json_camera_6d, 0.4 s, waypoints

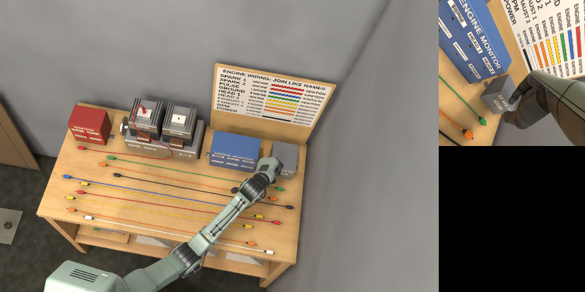R 219 120 1740, 46 35 82, 15 -94 32, 9, tips 19 36 149, 21 76 150, 8 52 90, -14 48 80. Base. Camera 1746, 6 -44 -90
{"arm": {"position": [0.219, 0.120, 1.740], "rotation": [-0.877, 0.028, 0.479, 0.145, -0.936, 0.321], "gripper": 0.009, "thumb": [0.019, 0.036, 0.149], "index": [0.021, 0.076, 0.150], "middle": [0.008, 0.052, 0.090], "ring": [-0.014, 0.048, 0.080]}, "base": [0.000, 0.000, 0.000]}

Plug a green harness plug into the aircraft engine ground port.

{"arm": {"position": [0.264, 0.168, 1.828], "rotation": [-0.808, 0.112, 0.578, 0.172, -0.894, 0.414], "gripper": 0.009, "thumb": [0.019, 0.036, 0.149], "index": [0.020, 0.076, 0.150], "middle": [0.008, 0.053, 0.089], "ring": [-0.014, 0.049, 0.079]}, "base": [0.000, 0.000, 0.000]}
